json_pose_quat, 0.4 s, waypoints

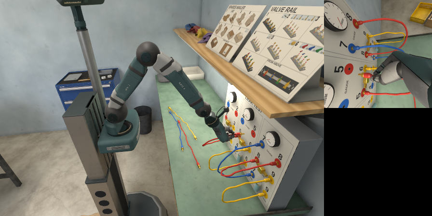R 648 -82 293, 79 40 -47, -7 -70 -71, 0, tips 16 37 125, 16 54 126, 7 45 62. Base. Camera 264 -769 909, 3 86 -52, 100 -7 -6
{"arm": {"position": [0.648, -0.082, 0.293], "rotation": [0.331, -0.835, 0.196, -0.393], "gripper": 0.000, "thumb": [0.016, 0.037, 0.125], "index": [0.016, 0.054, 0.126], "middle": [0.007, 0.045, 0.062]}, "base": [0.000, 0.000, 0.000]}

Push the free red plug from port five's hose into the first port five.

{"arm": {"position": [0.668, -0.097, 0.294], "rotation": [0.328, -0.833, 0.203, -0.396], "thumb": [0.018, 0.065, 0.113], "index": [0.021, 0.025, 0.112], "middle": [0.007, 0.045, 0.061]}}
